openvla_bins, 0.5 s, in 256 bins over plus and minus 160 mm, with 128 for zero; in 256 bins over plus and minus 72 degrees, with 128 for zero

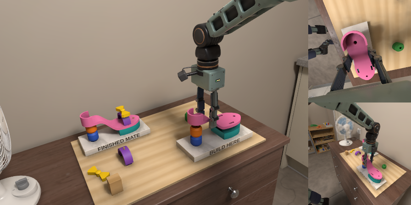R 178 52 835, 8 89 45, -46 -37 81, 50. Base. Camera 1444, -8 -89 -46

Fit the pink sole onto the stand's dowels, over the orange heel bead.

129 136 132 128 128 128 80 128 128 128
